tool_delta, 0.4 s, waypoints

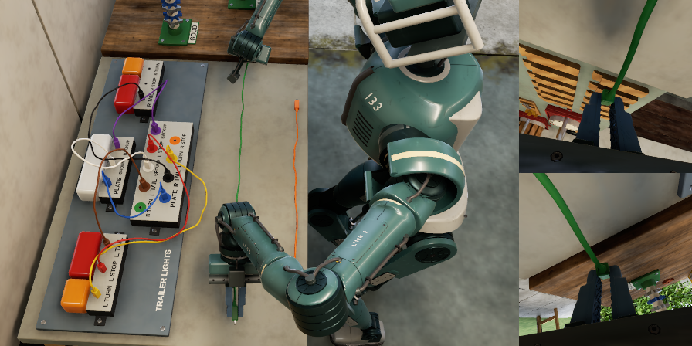R -21 1120 1179, 3 76 65, -96 -16 23, 12. L -47 1127 422, -3 78 -63, 100 7 5, 12. Base. Camera 1214, 0 83 57, 100 0 0

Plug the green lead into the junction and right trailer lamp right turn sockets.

R478588449506534540488 L491458439497542478488
